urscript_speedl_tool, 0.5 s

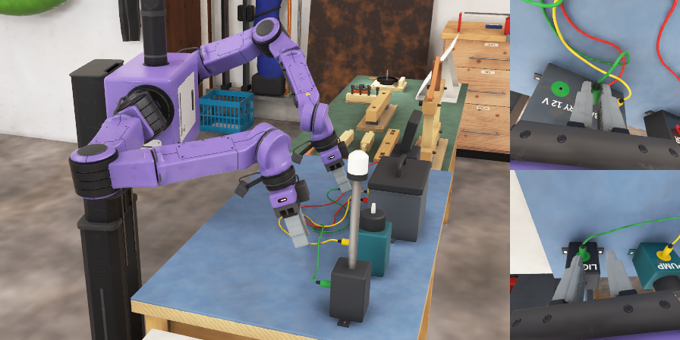R 96 614 1215, 34 94 -4, 11 0 99, 32. L 240 661 1608, 42 91 0, 1 -1 100, 13. Base. Camera 1610, 0 36 93, 100 0 0

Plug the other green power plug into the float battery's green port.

speedl(in_tool([0.000, 0.000, 0.000, 0.00, 0.00, 0.00]), a=5) # right
rq_move(168) # right
speedl(in_tool([-0.008, -0.067, 0.061, 0.18, 0.10, 0.41]), a=5) # left
rq_move(255) # left
set_base([0.000, 0.000, 0.000])
